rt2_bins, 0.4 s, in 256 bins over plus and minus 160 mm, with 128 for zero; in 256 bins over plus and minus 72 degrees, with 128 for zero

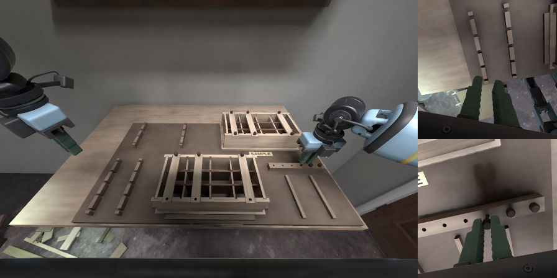R 476 -354 952, 0 -1 -100, -1 -100 1, 11. L 399 344 1107, 0 1 -100, -42 -91 0, 16. Base. Head 0 45. Camera 168 0 1369, 71 0 -71, 0 -100 0

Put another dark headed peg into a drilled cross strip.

0 120 148 171 128 128 128 254 128 128 128 128 128 128 218 128 128 128 128 128
